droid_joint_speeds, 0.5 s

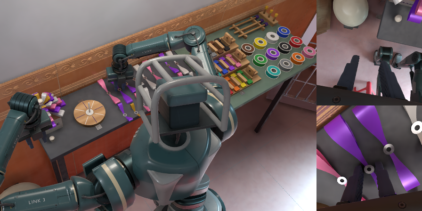R joints 108 27 -120 91 -73 69 -101, 494 -129 794, -1 0 -100, -38 -93 0, 22. L joints 131 73 -109 123 -69 100 -133, 340 305 949, 1 0 -100, -6 -100 0, 35. Torso joints 254. Base. Camera -297 422 1943, 42 -44 -79, -61 -78 11

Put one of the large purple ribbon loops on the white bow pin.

[-0.01, 0.00, 0.00, 0.00, -0.01, -0.01, 0.00, 0.80, 0.00, 0.00, 0.00, 0.00, 0.00, 0.00, 0.00, 0.68, 0.000, 0.000, 0.000, 0.000]
